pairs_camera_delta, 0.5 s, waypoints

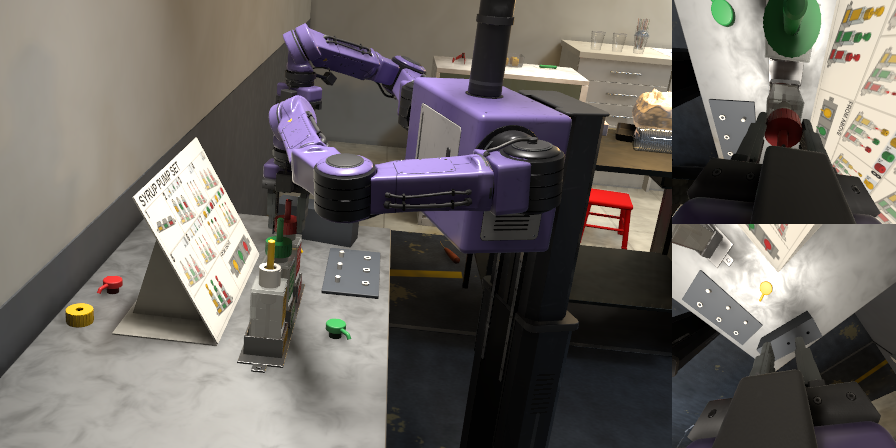R -90 -193 1770, -8 93 35, -79 -27 55, 32. L -97 -2 1546, -8 93 35, -98 -14 15, 47. Base. Camera 705, 8 -93 -35

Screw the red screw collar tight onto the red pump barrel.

R: position x=+0 y=+0 z=+0 | L: position x=+0 y=+1 z=+1 rotation rx=-0.8 ry=+9.5 rz=+3.5 grip=-10 | base forward=+0 left=+0 turn_left=+0.0
